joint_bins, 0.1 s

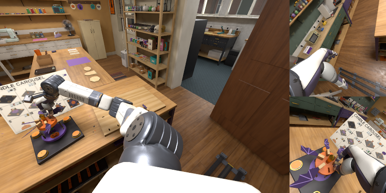R joints 43 47 -18 80 50 -75 16, 655 -434 168, 2 14 -99, 99 -14 0, 0, tips 15 36 124, 16 57 126, 7 45 63, -10 43 56, -22 41 51. L joints 58 55 -31 112 58 -96 35, 554 313 301, 0 0 -100, -100 0 0, 96, tips 15 12 123, 21 -106 124, 4 -106 125, -13 -107 122, -28 -104 102. Torso joints 765. Base. Head -81 37. Camera 64 -86 631, 13 -78 -61, -99 -16 0

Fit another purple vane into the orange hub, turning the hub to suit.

128 128 128 128 128 128 128 12 128 126 128 128 129 128 128 128 128 128 128 128 128 128 128 128 128 128 128 128 128 128 255 128 128 128 128 128 128 128 128 128 128 128 128 128 128 128 128 128 128 128 128 128
